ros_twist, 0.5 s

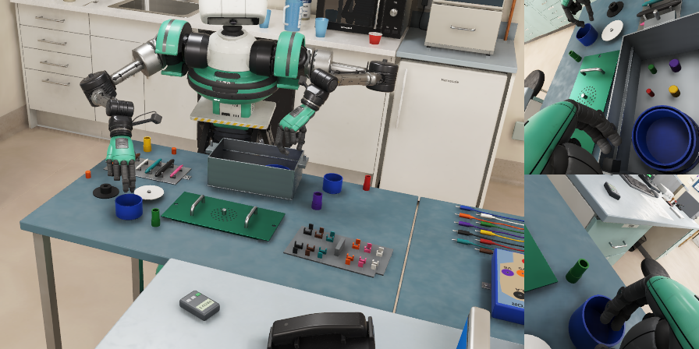R 640 -145 920, 12 6 -99, 91 38 13, 21, tips 15 28 124, 24 65 125, 6 65 125, -10 40 66, -21 39 59. L 407 276 994, -4 12 -99, -57 81 12, 30, tips 15 -24 124, 24 -70 125, 6 -69 125, -10 -40 66, -22 -39 59. Base. Camera 2094 465 1750, -88 -14 -45, -19 98 6

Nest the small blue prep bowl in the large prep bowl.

right_twist: {linear: {x: 0.000, y: 0.000, z: 0.000}, angular: {x: 0.00, y: 0.00, z: 0.00}}
right_gripper: {position: 0.022}
right_thumb: {thumb_x: 0.000, thumb_y: 0.000, thumb_z: 0.000}
right_index: {index_x: 0.000, index_y: 0.000, index_z: 0.000}
right_middle: {middle_x: 0.000, middle_y: 0.000, middle_z: 0.000}
right_ring: {ring_x: 0.000, ring_y: 0.000, ring_z: 0.000}
right_little: {little_x: 0.000, little_y: 0.000, little_z: 0.000}
left_twist: {linear: {x: 0.042, y: 0.055, z: 0.019}, angular: {x: -0.09, y: -0.08, z: 0.70}}
left_gripper: {position: 0.030}
left_thumb: {thumb_x: 0.000, thumb_y: 0.000, thumb_z: 0.000}
left_index: {index_x: 0.000, index_y: 0.000, index_z: 0.000}
left_middle: {middle_x: 0.000, middle_y: 0.000, middle_z: 0.000}
left_ring: {ring_x: 0.000, ring_y: 0.000, ring_z: 0.000}
left_little: {little_x: 0.000, little_y: 0.000, little_z: 0.000}
cmd_vel: {linear: {x: 0.000, y: 0.000}, angular: {z: 0.000}}
